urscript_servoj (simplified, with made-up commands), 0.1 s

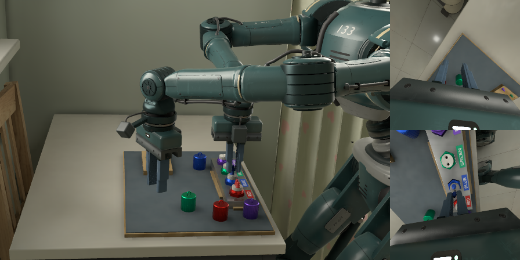R joints 85 8 -99 103 -97 81 6, 347 42 79, 0 0 -100, -100 1 0, 10. L joints 94 36 -105 80 -84 79 -113, 541 210 116, 0 0 -100, 41 -91 0, 31. Torso joints 351. Base. Camera 625 1305 622, -13 -93 -33, -99 12 5
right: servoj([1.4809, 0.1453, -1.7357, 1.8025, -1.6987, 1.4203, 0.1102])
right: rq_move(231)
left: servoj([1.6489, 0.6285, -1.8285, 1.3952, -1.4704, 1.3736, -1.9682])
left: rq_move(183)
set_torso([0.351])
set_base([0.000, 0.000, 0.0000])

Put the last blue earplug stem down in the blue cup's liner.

right: servoj([1.4750, 0.1444, -1.7416, 1.8000, -1.7055, 1.4149, 0.1097])
right: rq_move(238)
